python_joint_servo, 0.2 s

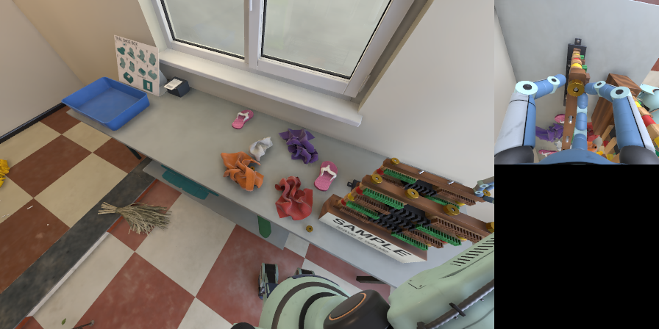R joints 54 50 53 6 73 167, 381 -531 249, 0 0 -100, -74 67 0, 30, tips 0 -28 147, 10 17 144, -10 18 144. Torso joints 277. Base. Camera 42 220 774, 54 8 -84, 14 -99 0
arm.servo_j([0.941, 0.873, 0.923, 0.113, 1.267, 2.912])
arm.gripper.move(0.030)
arm.move_thumb(0.000, -0.028, 0.147)
arm.move_index(0.010, 0.017, 0.144)
arm.move_middle(-0.010, 0.018, 0.144)
torso.move(0.277)
base.move(0.000, 0.000, 0.000)

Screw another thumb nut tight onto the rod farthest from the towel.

arm.servo_j([0.941, 0.874, 0.922, 0.113, 1.267, 2.909])
arm.gripper.move(0.045)
arm.move_thumb(0.000, -0.029, 0.146)
arm.move_index(0.027, 0.015, 0.146)
arm.move_middle(-0.028, 0.015, 0.146)
